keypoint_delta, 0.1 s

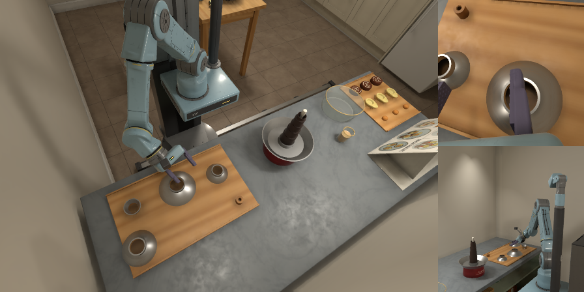R -85 714 289, 63 59 -50, -62 0 -78, 72. Base. Camera 831, 7 86 51, 100 -8 0

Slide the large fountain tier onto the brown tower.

R473523492501498493497499496 B500500500
